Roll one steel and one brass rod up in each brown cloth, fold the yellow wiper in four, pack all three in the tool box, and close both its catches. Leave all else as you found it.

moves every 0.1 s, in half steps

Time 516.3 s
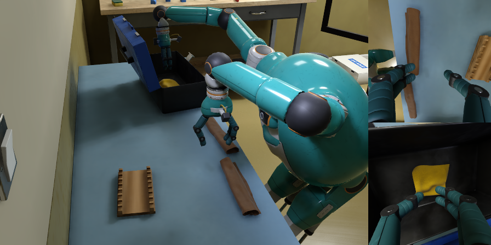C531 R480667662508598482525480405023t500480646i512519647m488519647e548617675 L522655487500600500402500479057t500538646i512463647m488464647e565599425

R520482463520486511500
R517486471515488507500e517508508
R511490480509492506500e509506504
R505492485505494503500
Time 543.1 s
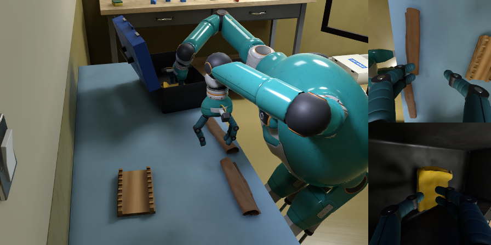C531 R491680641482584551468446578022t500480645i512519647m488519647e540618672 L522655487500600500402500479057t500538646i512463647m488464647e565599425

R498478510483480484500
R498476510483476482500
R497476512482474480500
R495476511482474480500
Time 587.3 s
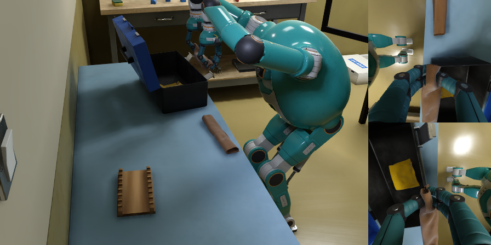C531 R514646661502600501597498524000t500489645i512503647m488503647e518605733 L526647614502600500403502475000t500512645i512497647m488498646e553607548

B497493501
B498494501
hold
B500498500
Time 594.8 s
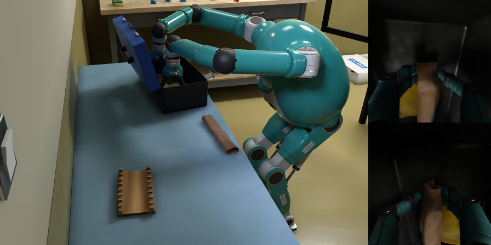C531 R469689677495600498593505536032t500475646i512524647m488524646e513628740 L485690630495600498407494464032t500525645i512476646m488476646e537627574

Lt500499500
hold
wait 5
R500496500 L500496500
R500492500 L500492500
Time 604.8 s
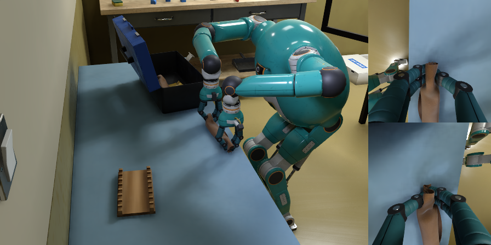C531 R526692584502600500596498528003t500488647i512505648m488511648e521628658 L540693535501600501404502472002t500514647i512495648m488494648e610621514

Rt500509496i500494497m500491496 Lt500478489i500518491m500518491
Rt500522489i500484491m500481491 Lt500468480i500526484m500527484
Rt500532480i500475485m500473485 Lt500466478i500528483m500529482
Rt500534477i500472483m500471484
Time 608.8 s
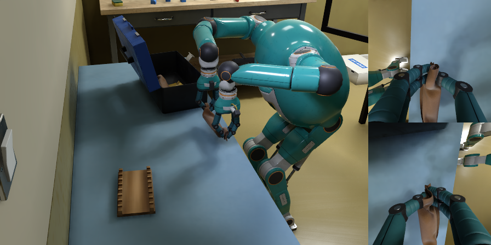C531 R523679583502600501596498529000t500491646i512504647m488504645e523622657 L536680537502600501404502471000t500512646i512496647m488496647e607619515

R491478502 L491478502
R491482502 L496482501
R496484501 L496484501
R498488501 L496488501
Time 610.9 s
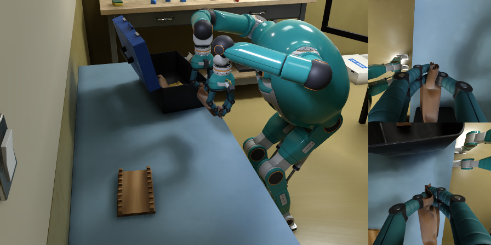C531 R518659589502600500595498530000t500491646i512504647m488504645e523613662 L531660543502600501404502471000t500512646i512496647m488496647e599616517

R485448525 L488450524
R483458535 L485458535
R482472545 L482472545500498500500
R478486554 L480484553
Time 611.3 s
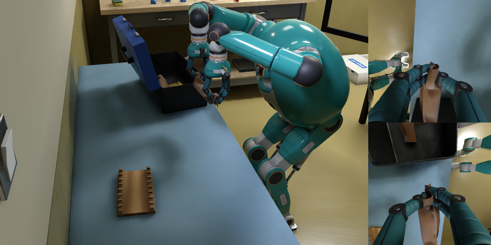C531 R514652597501600500595499530000t500491646i512504647m488504645e520608669 L527653552502600501405502470000t500512646i512496647m488496647e593614519

R477492558500498500500 L481492557500498500500
R479494559e477494558 L481494559e460488519
R479492559e479494557 L481494559
R479492561500498498500e481496557 L480492561500498500500
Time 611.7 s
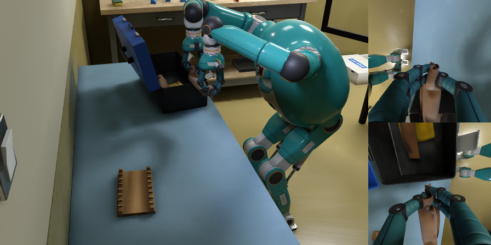C531 R509651610501600500595499531000t500491646i512504647m488504645e515607681 L523652564502600500405502469000t500512646i512496647m488496647e584612523

R479494561e484498556 L480494561
R479494561e486500556 L481494559
R479492559e488500555 L481494559
R479494559502498500500e491502553 L479492559
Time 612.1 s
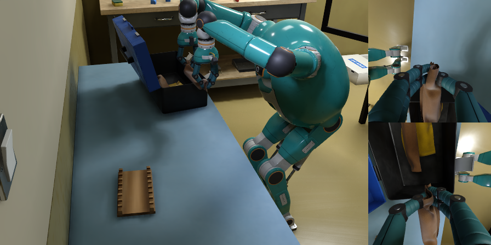C531 R504650623502600500595498532000t500491646i512504647m488504645e512607694 L519651577502600500405502468000t500512646i512496647m488496647e574610529

R477496560e493504554 L479494559500498500500
R477494560e496500557 L481494559
R479492561e498500557 L481494559
R479496561500498500500e498502555 L481494559501498502500
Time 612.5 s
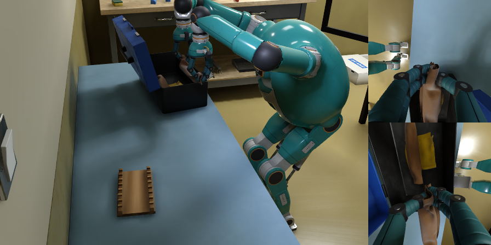C531 R500649636502600501594498533000t500491646i512504647m488504645e511607705 L514650590502600500405502467000t500512646i512496647m488496647e565609536

R477498560e501502554 L481498559
R477500558 L479500561
R479502559 L479502561500498500500
R477504560500498500500 L479502559
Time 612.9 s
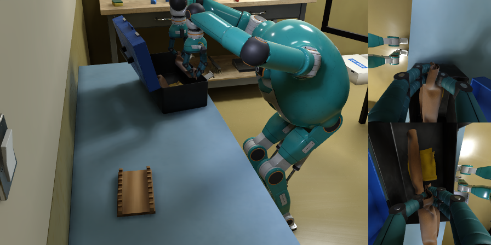C531 R495649647502600501594498533000t500491646i512504647m488504645e511609717 L510650601502600500406502466000t500512646i512496647m488496647e557608545

R477504560 L481504559
R477504558 L481506559
R479504559 L479504559
R479504561e513502547 L479504559500498500500
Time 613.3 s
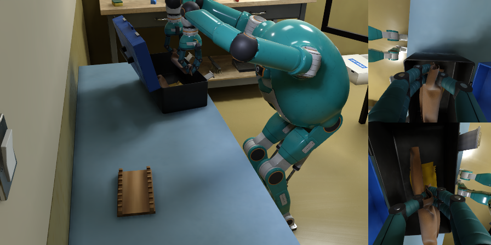C531 R490651661502600500594498534000t500491646i512504647m488504645e512611727 L505652616502600500406502466000t500512646i512496647m488496647e549608556

R479504561500498500500e515502547 L479504559
R479504557e514504543 L481504557
R478504554 L482504553
R481510549 L484510547
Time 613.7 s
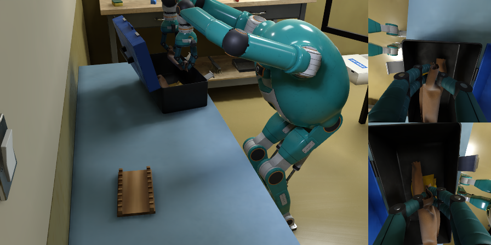C531 R485652673502600500594498535000t500491646i512504647m488504645e515612737 L501653628502600500406502465000t500512646i512496647m488496647e544608567

R485520542502500500500 L485518542502498500500
R490530531 L490530531
R492538523500500498500 L493540521
R496542517 L496542516500500500500
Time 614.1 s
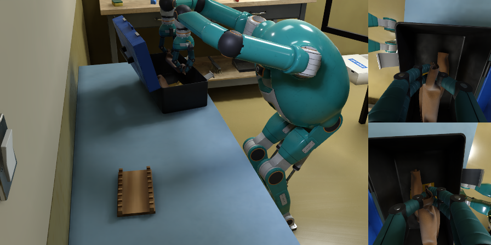C531 R483659679503600501593497535000t500491646i512504647m488504645e517615742 L499661634502600501407502464000t500512646i512496647m488496647e541611573

R496542516 L497540514500500498500
R497540512 L499540512
R500538508500500498500 L498540508
R501538504e501506504 L499538504
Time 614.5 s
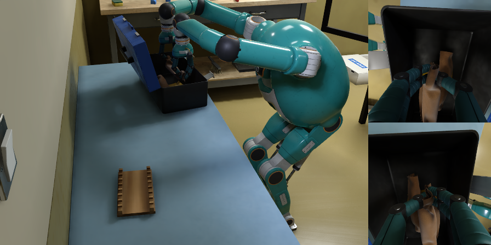C531 R483668682504600501593496535000t500491646i512504647m488504645e517619745 L498669637503600501407503464000t500512646i512496647m488496647e539615574

R500536502 L501536502502500499500
R501532502 L502532500
R501530502500500500500 L500530500
R502530500502500499500 L500528500
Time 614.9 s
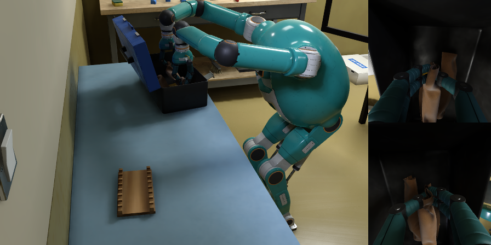C531 R483676682504600501593496535000t500491646i512504647m488504645e517621746 L499677637504600502407504465000t500512646i512496647m488496647e538620574

R500526500 L502526500
R500524500 L502526499
R502522500 L500524498500500498500
R502520500 L500520498
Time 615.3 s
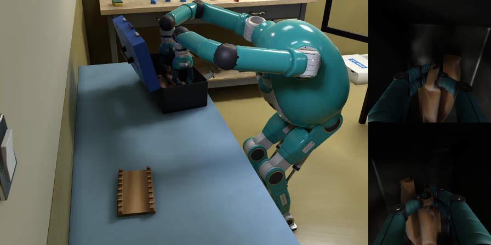C531 R483681682504600502593495535000t500491646i512504647m488504645e516624746 L499682637505600502407505465000t500512646i512496647m488496647e538623573

R500518502 L500516498
R500516502 L500514498
R500512502 L500512498
R500510502 L502510499
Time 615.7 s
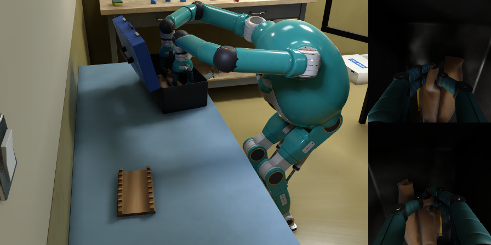C531 R483685682504600502593495535000t500491646i512504647m488504645e516625746 L499686637505600502407505465000t500512646i512496647m488496647e537625573

R500508502 L502508499
R500506500 L500506498
R500504500 L500506498
R500502502
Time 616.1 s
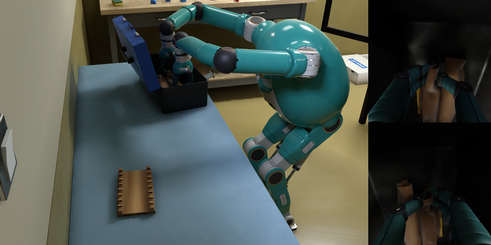C531 R483686682504600502593495535000t500491646i512504647m488504645e516626746 L499687636505600502407505465000t500512646i512496647m488496647e537626572

hold
hold
R502498500 L500498500
hold
hold
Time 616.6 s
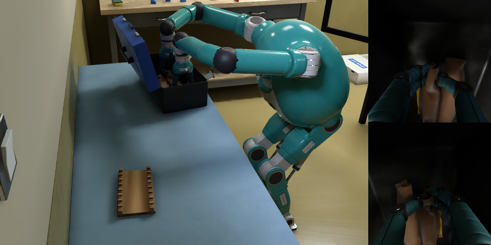C531 R483687682504600502593495535000t500491646i512504647m488504645e516626746 L499688636505600502407505465000t500512646i512496647m488496647e537626573

R500502502 L500502498
R500506502 L500504498
R500506502 L500506498
R500506502 L502506499
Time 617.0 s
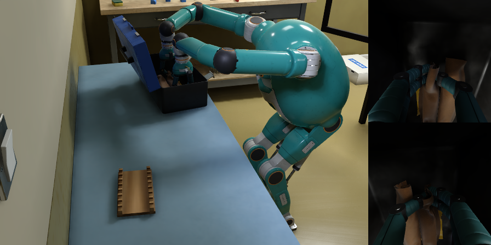C531 R483688682504600502593495535000t500491646i512504647m488504645e516626746 L499688636505600502407505465000t500512646i512496647m488496647e537626572

L502504499
hold
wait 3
R500500500t500529481i500476486m500481489 L500500500t500470482i500524486m500524486
Rt500513492i500492494m500495496 Lt500485492i500508494m500508494
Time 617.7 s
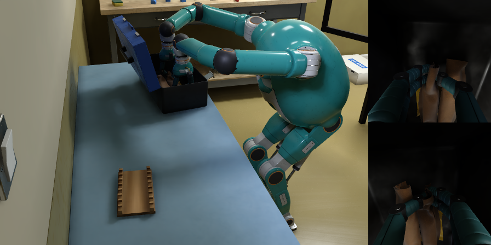C531 R483688683504600502593495535000t500491646i512504647m488504645e516627746 L499689636505600502407505465000t500512646i512496647m488496647e537627572

Rt500493498i500511499m500512500 Lt500504498i500489498m500489498
Rt500486500i500518500m500518501 Lt500511500i500483500m500483500
Rt500484501i500519501m500519502 Lt500513501i500482500m500482500
Rt500489501i500512500m500512501 L500500500t500510501i500488501m500488501
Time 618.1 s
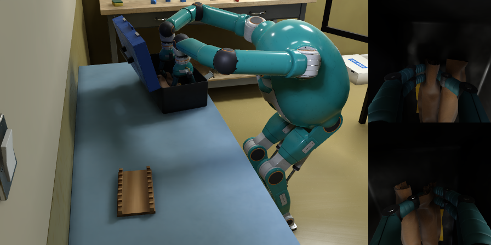C531 R483688683504600502593495535015t500483645i512515646m488516646e516627746 L499689636505600502407505465016t500518645i512485646m488485646e537627572

R500500500t500496500i500504500m500504500 Lt500503500i500496500m500496500
hold
Rt500501500m500499500
hold
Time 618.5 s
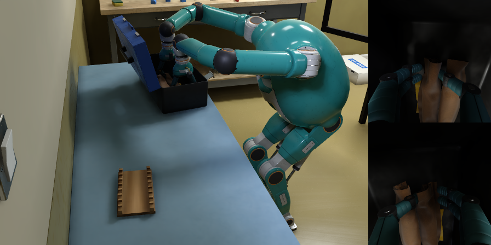C531 R483688683504600502593495535030t500476645i512522646m488523646e516627746 L499689636505600502407505465029t500523645i512478646m488477647e537627572

hold
hold
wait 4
R500498500 L500498500
R500494500 L500494500
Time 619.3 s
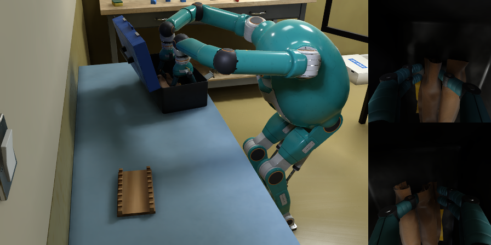C531 R483688683504600502593495535029t500477645i512522646m488522646e516627746 L499689636505600502407505465029t500523645i512478646m488478647e537627572

R500488500 L500488500
R500482500 L500482500
R498476500 L500476500
R498470500 L500470498
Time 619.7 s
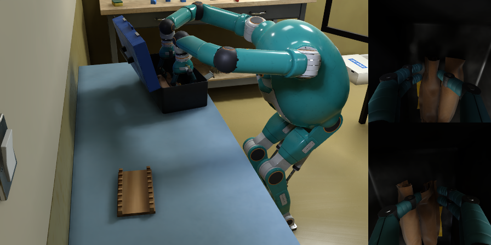C531 R483685683504600502593495535029t500477645i512522646m488522646e516625746 L499686636505600502407505465029t500523645i512478646m488478647e538625572

R500464500 L498464500
R500460500e503478497 L498460500500500502500
R496456499498500501500 L498458500e505468505
R496456499 L499456498497500503500e505470505
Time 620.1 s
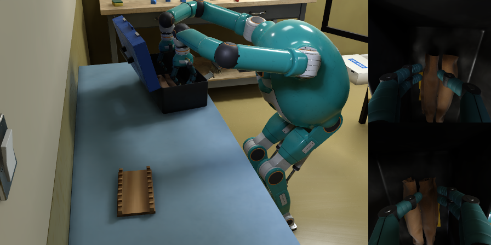C531 R482676682504600501593496535029t500477645i512522646m488522646e517621746 L499677636504600502407504465029t500523645i512478646m488478647e538620573

R496456499499500504500 L498454500e505474505
R499458498 L498458500499500504500e505476503
R498456500499500504500 L496456499
R498458500 L498458500499500504500
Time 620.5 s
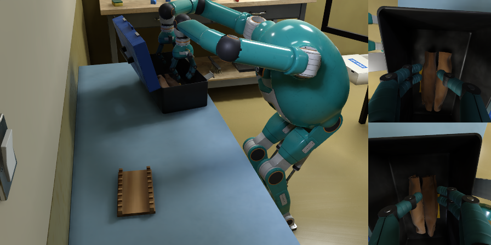C531 R481668682502600501593498536029t500477645i512522646m488522646e518618746 L498669636501600501406502465029t500523645i512478646m488478647e540614573

R496464499500500502500 L498466500
R497474497500500502500 L498476500
R500488500 L499486498
R500496500
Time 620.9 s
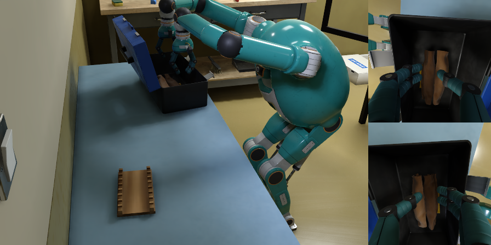C531 R481661682500600500593500536029t500477645i512522646m488522646e518616745 L498662636500600501407500464029t500523645i512478646m488478647e540612574

hold
hold
hold
R500498502t500491500i500509500m500509500 L500496500500500502500t500509500i500491500m500491500
R501494502498500500500t500484500i500516500m500516500 L500490500499500504500t500517500i500483500m500483500
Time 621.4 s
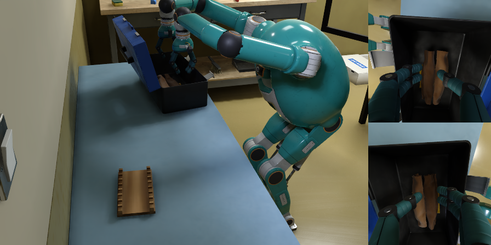C531 R481661682500600500593500536031t500475645i512524647m488524646e518616745 L498662635500600500407500465031t500525645i512476646m488476647e540611574

R503492505 L500484498499502504500t500524500i500476500m500476500
R502490507498498500500 L500478498497502503500t500527500i500473500m500473500
R502486507496498499500 L500472498497502505500t500526500i500472500m500472500
R502482509 L500468498498504508500t500520500i500478499m500478499
